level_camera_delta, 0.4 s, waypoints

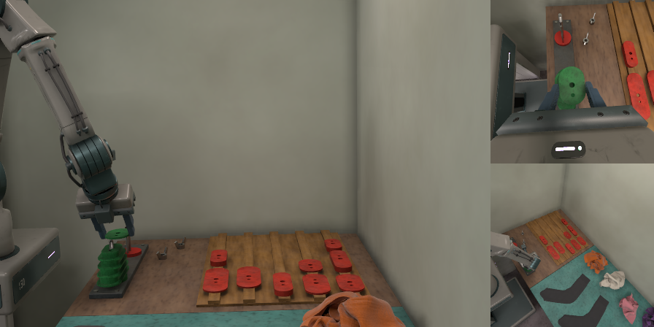R -289 353 1339, 6 81 58, 100 -7 -1, 51. Base. Camera 478, -1 16 99, 100 3 0

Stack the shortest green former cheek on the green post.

R484504499500500500491 B500500500
